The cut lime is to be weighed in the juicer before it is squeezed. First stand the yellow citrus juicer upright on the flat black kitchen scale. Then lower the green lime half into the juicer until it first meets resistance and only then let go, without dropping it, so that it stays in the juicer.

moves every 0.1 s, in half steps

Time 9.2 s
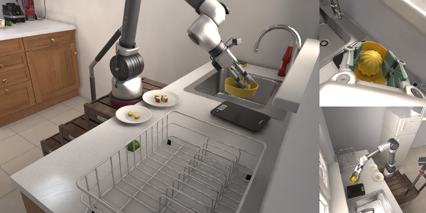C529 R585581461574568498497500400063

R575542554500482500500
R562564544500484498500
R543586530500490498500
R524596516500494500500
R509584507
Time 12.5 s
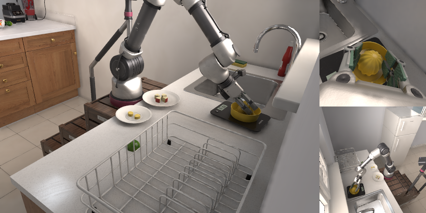C529 R598612469574567505507500400063

R500496502500500500512
hold
hold
hold
hold
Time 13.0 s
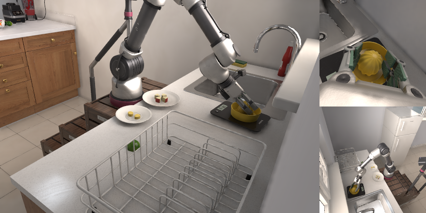C529 R598612469574567506507500400063

hold
R496494502
R490474501
R484450500
R476428500
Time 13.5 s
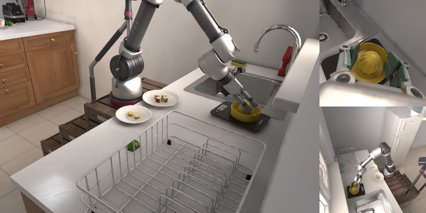C529 R597609469574567506507500400075

R464416496
R443420486500506498500
R422436476498514498500
R407462467498522498500
R397482460498526498497
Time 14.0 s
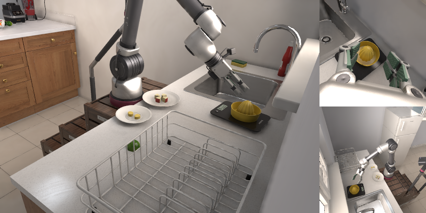C529 R582590466575566500501500400075

R394492455498526498500
R394494457498526498496
R396494458498528498500
R396492458498528498500
R394492457498528498500
